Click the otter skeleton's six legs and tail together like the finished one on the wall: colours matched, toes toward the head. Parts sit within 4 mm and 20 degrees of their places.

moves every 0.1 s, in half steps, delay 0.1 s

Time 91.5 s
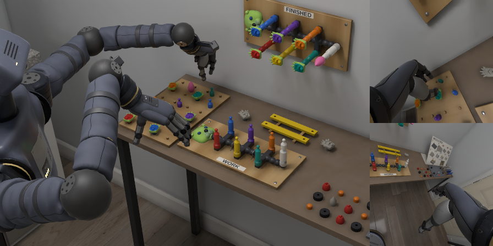C535 R471718545500600500600500506096t515488623i521606624m504606625r487607622l472604602e442688464 L501771702500600500449500414016t515475624i515431625m506457574r490460566l479461559e408730693

L512546529502488500500e516508493
L505540512500490498500e506504498
L500522504
L500506500
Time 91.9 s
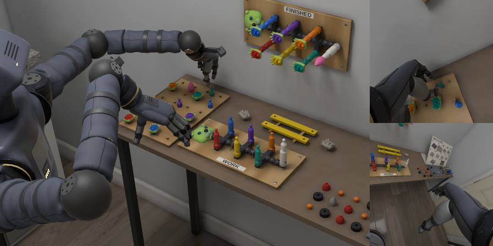C535 R471718545500600500600500506096t515488623i521606624m504606625r487607622l472604602e442688464 L503780707500600500455500411016t515475624i515431625m506457574r490460566l479461559e410731692

hold
L500500498
hold
hold
L500522500500500502500
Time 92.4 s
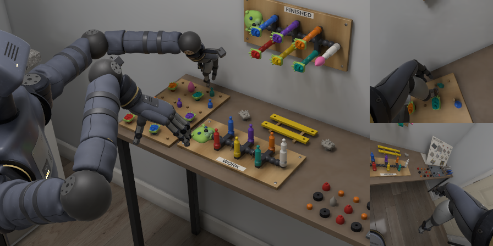C535 R471718545500600500600500506096t515488623i521606624m504606625r487607622l472604602e442688464 L503780706500600500455500411016t515475624i515431625m506457574r490460566l479461559e410731692

L502544500
L502550498
L502544500t500496500i500504500
L500528500t500495500i500505500
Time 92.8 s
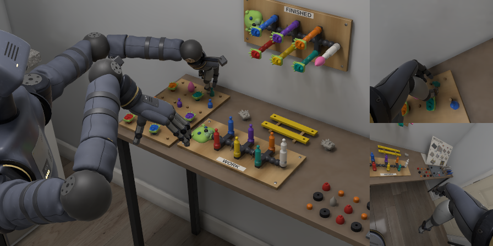C535 R471718545500600500600500506096t515488623i521606624m504606625r487607622l472604602e442688464 L503788706499600500455499411016t515475624i515431625m506457574r490460566l479461559e411734692

L498512500t500495500i500505500
L500504500t500495500i500505500
Lt500496500i500505500
Lt500496500i500505500
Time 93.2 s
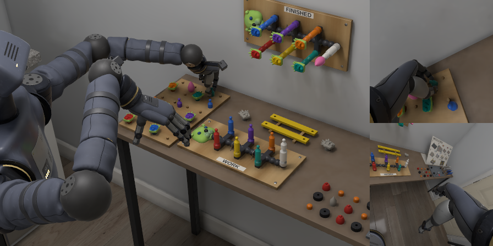C535 R471718545500600500600500506096t515488623i521606624m504606625r487607622l472604602e442688464 L503791706500600500455500411006t515468625i515438626m506456574r490460566l479461559e411735692

L500496500
L498486498t501495498i501506498
L498472498t501489496i502511496m500500497r500500497l500500498
L494454494t501485495i502514495l501500497
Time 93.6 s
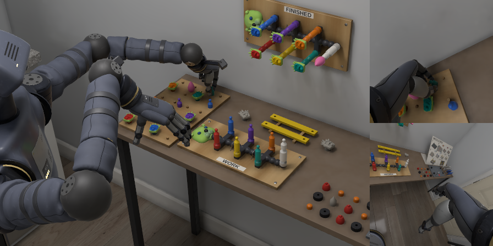C535 R471718545500600500600500506096t515488623i521606624m504606625r487607622l472604602e442688464 L503788706500600500455500411004t515467624i516440625m506456574r490460565l479461559e411734692

L483442485m500500497r500500497
L462436468502500500500m500500497r500500497l501499497
L443438453m500500497r500500497
L433446442m500500497l500500498e453478519
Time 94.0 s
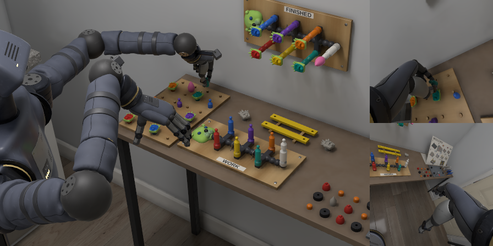C535 R471718545500600500600500506096t515488623i521606624m504606625r487607622l472604602e442688464 L496775700500600501455501411003t515466624i516440625m506456570r490460561l479460555e405731695

L426458432m500500497r500500497l500500498
L430466424
L439472415m500500497r500499497l500499498
L469476406
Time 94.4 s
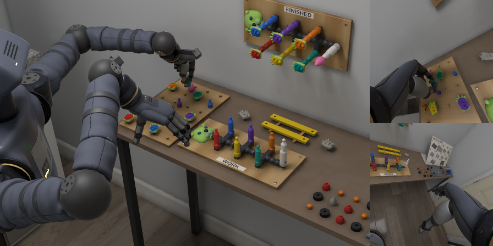C535 R471718545500600500600500506096t515488623i521606624m504606625r487607622l472604602e442688464 L482768686500600501455501411003t515466624i516440625m506456567r490460559l479460553e398728697

L500482400m500500497l500499498
L528490396
L544496397m500499498r500499499l500499499e594496461
Re500500500 L553500401e595490451
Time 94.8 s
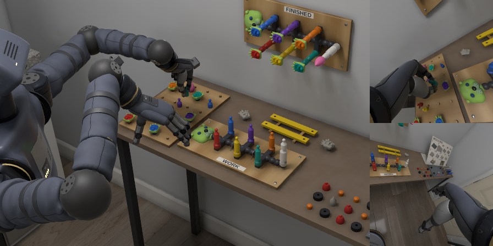C535 R471718545500600500600500506096t515488623i521606624m504606625r487607622l472604602e442688464 L485764661500600501455501411003t515466624i516440625m506456564r490459557l478459551e413728691

L555502405e591478443
L561500408r499499499e585462437
L565500412e580454429
L569500414e574452422
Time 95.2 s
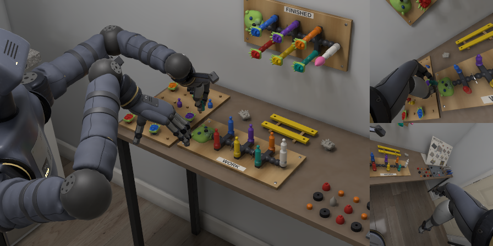C535 R471718545500600500600500506096t515488623i521606624m504606625r487607622l472604602e442688464 L497764644500600501455501411004t515466624i516440625m506455563r490458556l478458551e428723681

L572500418e568464418
L574500422e563484414
L576502424e559496411
L578504424
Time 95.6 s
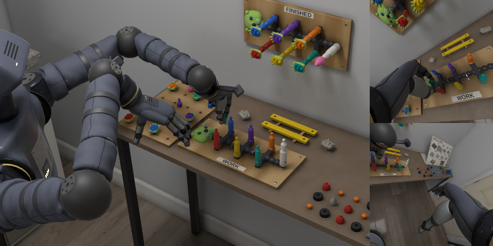C535 R471718545500600500600500506096t515488623i521606624m504606625r487607622l472604602e442688464 L513764626499600501456501410004t515466624i516440625m506455563r490458556l478458551e443716663

L578506426
L570508434
L561510445
L544516461
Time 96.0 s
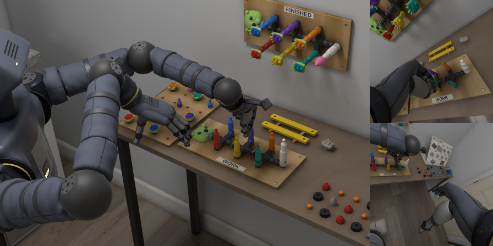C535 R471718545500600500600500506096t515488623i521606624m504606625r487607622l472604602e442688464 L529766610499600501456501410004t515466624i516440625m506455563r490458556l478458551e454717641

L525522479
L512516493502500498500
hold
L500502500
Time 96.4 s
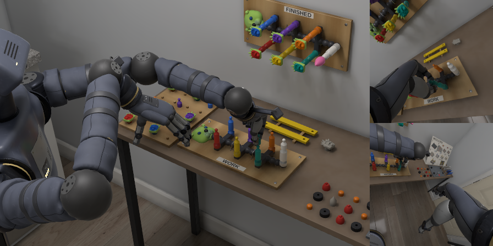C535 R471718545500600500600500506096t515488623i521606624m504606625r487607622l472604602e442688464 L534769606500600502455502410004t515466624i516440625m506455563r490458556l478458551e457720630

hold
Lt502485495i503515495r500499500
L500504500500500498500t502484495i503516494
L500510502502500496500
L500514502
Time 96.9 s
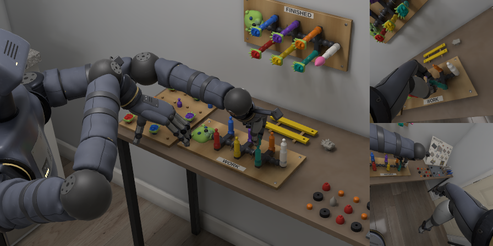C535 R471718545500600500600500506096t515488623i521606624m504606625r487607622l472604602e442688464 L534770606501600502455502410003t515466624i516440625m506455563r490457556l478458551e457721631

L500514500t501488496i501512496
L500510500t500496499i500504499
Lt500501500i500499500
L500502500t500502500i500498500
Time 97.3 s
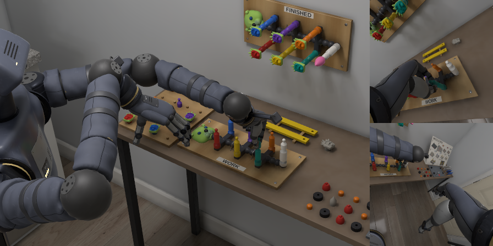C535 R471718545500600500600500506096t515488623i521606624m504606625r487607622l472604602e442688464 L534772606502600503455503411004t515466624i516440625m506455563r490457556l478458551e457722631

L500500500t500503500i500497500
L500488502496500502500t500503500i500497500
L502478502494500504500t500496500i500505500m500502511r500503510l501503509
L500482502
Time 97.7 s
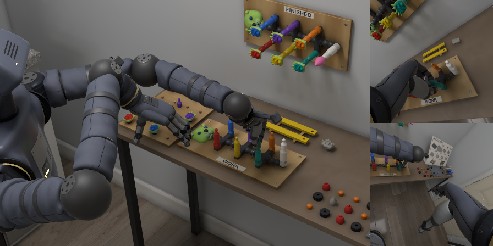C535 R471718545500600500600500506096t515488623i521606624m504606625r487607622l472604602e442688464 L534771606501600501455501410009t515470624i516436626m506455563r490457556l478458551e457721631

L500492500498500500500
Lt500496500i501506500l500500502
Lt500496500i501506500
Lt500496500i501506500
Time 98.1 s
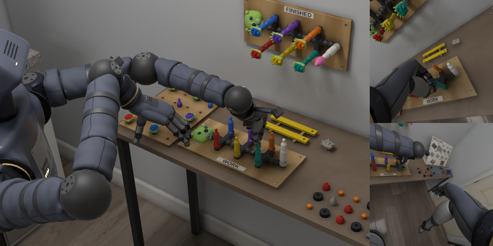C535 R471718545500600500600500506096t515488623i521606624m504606625r487607622l472604602e442688464 L535769606500600500455500411000t515464624i516443626m506457574r490460566l479461560e457720631

Lt501497499i501505498
Lt501490496i502511495m500500498r500499498l501499498
Lt502483493i503516492m500500497r500500497
Li503517493m500500497l501500497
